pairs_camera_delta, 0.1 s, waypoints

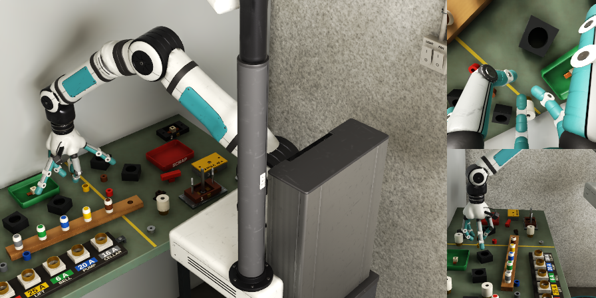R -427 69 1972, 2 82 57, -58 -46 68, 33, tips 0 -25 146, 112 -36 130, 14 20 147, -14 20 147, -113 -36 129. Base. Camera 1250, -1 -82 -57

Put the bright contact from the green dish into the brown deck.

position x=-52 y=+5 z=+7 rotation rx=+0.1 ry=+3.0 rz=+2.6 grip=-1 thumb thumb_x=+0 thumb_y=+0 thumb_z=+0 index index_x=+2 index_y=+0 index_z=-2 middle middle_x=-1 middle_y=+0 middle_z=-1 ring ring_x=+0 ring_y=+0 ring_z=-1 little little_x=+0 little_y=+0 little_z=+0 | base forward=+0 left=+0 turn_left=+0.0
